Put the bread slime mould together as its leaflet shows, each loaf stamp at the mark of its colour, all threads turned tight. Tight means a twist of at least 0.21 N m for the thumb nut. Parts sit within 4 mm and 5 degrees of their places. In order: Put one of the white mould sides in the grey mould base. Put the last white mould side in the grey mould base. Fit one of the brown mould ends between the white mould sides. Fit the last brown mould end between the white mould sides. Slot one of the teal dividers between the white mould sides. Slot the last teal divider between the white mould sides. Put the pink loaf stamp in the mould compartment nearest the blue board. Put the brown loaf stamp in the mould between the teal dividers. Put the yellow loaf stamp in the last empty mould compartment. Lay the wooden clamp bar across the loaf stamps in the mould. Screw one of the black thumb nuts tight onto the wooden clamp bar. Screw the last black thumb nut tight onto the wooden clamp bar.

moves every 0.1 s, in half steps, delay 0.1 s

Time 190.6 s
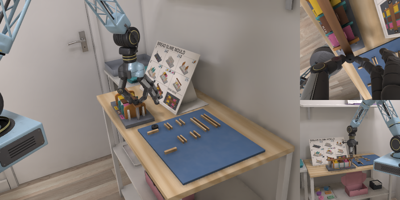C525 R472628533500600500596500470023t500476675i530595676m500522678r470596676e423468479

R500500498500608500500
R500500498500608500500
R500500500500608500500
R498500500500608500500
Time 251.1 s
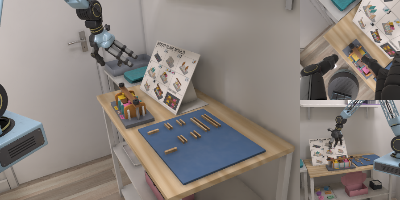C525 R443597579513594532593500463070t500453676i530625657m500545678r470624657e395457477

done
